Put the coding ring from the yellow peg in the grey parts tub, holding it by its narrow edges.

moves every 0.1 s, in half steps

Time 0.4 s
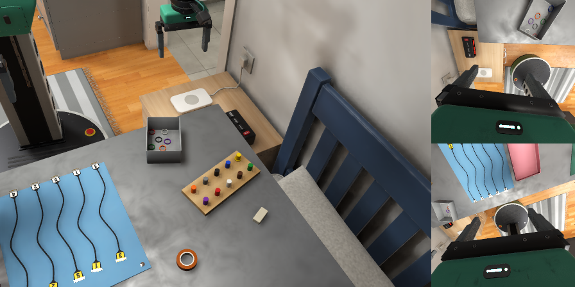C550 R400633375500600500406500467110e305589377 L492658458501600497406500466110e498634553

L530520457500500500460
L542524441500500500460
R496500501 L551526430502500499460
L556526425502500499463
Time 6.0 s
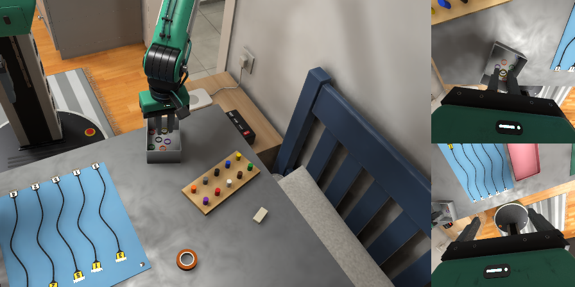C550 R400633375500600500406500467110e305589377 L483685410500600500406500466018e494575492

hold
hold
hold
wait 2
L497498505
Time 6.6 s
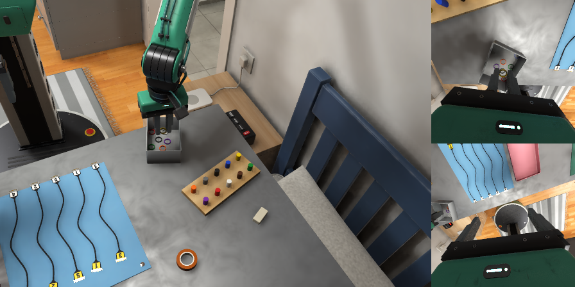C550 R400633375500600500406500467110e305589377 L482685410500600500406500466018e494575492

L496498507
hold
L499498504
hold
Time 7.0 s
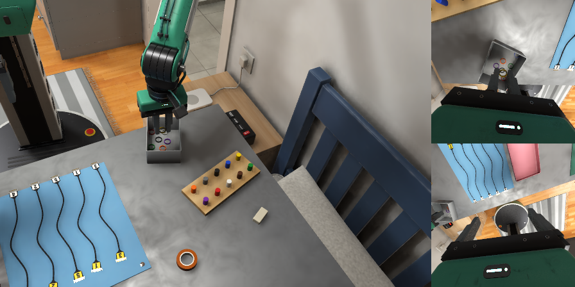C550 R400633375500600500406500467110e305589377 L482685411500600500406500466018e494575492

L501500502
L503504497500502500500
L507514488500506500500
L511532480500512500500
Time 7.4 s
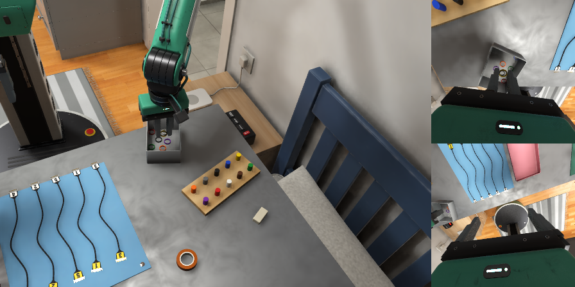C550 R400633375500600500406500467110e305589377 L483687408500600500405500469018e494577490

L514548475499518498500
L509554481499518498500
L504552493499516498500
L502540499498510499500
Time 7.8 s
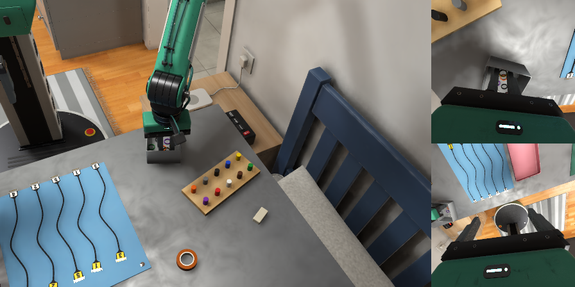C550 R400633375500600500406500467110e305589377 L485699404500600500402500482018e495583482

L501530504
L499520504500502500500
L499512504
hold
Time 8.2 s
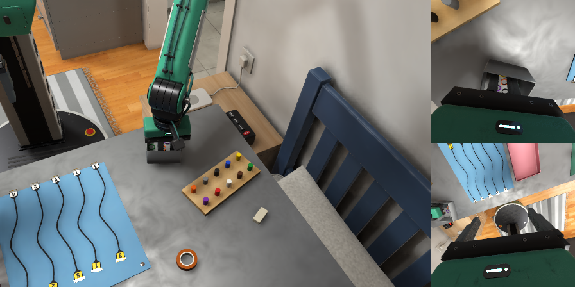C550 R400633375500600500406500467110e305589377 L485703404500600500401500483018e495585480

hold
hold
L499498504499498498510
L499500504499498498505
hold
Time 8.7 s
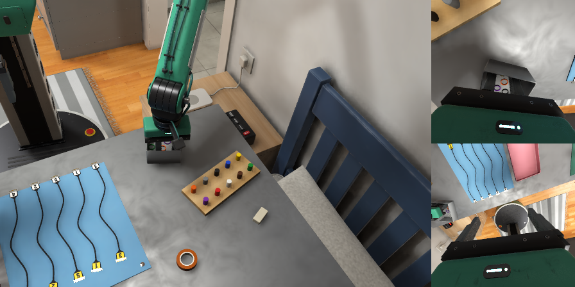C550 R400633375500600500406500467110e305589377 L485703404500600500402500482023e495585480

hold
L499492502
L499484502
L499466502
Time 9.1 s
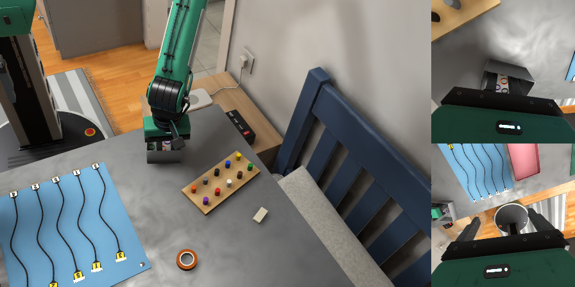C550 R400633375500600500406500467110e305589377 L485701404500600500402500482023e495585480

L499444504
L499422504e489482489
L498406507
L495404512502502499540
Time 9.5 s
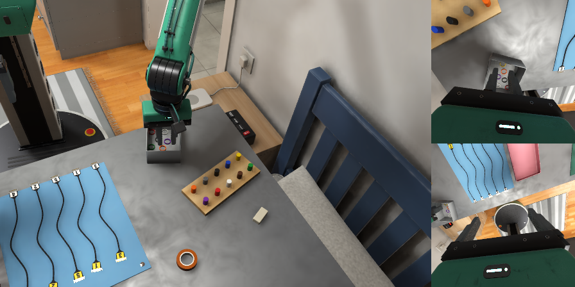C550 R400633375500600500406500467110e305589377 L485686404500600499402500482023e494578488

L493416521502500499540
L492438525502500499540
L494460522500500500540
L496480516500500500539
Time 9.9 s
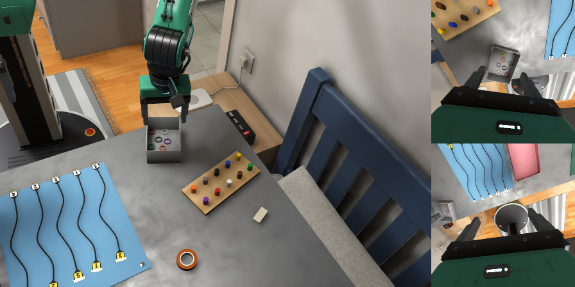C550 R400633375500600500406500467110e305589377 L483672408500600499402500483091e494574497

L498492509
hold
hold
hold
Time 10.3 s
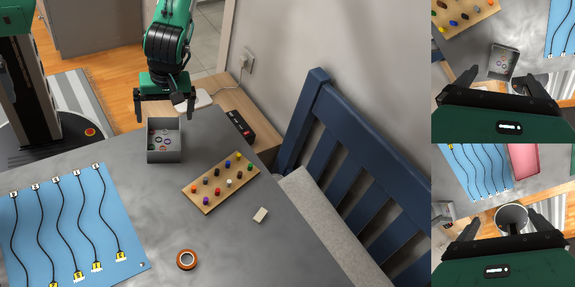C550 R400633375500600500406500467110e305589377 L483671409500600500402500483110e494573498

hold
hold
hold
hold
